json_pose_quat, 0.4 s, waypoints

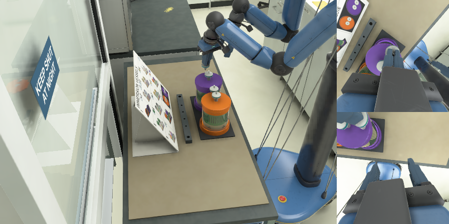R 405 -159 219, 32 8 -94, 27 -96 1, 70. L 504 -72 222, 10 -21 -97, -90 -43 0, 6. Base. Camera 766 1216 1026, -4 -77 -64, -99 10 -5
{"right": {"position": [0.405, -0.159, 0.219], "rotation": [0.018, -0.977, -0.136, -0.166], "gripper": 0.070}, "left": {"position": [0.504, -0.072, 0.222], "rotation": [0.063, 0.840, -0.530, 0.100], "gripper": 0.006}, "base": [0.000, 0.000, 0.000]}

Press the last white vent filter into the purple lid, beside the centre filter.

{"right": {"position": [0.406, -0.158, 0.219], "rotation": [0.021, -0.978, -0.135, -0.159]}, "left": {"position": [0.504, -0.068, 0.222], "rotation": [0.062, 0.840, -0.530, 0.100], "gripper": 0.001}}
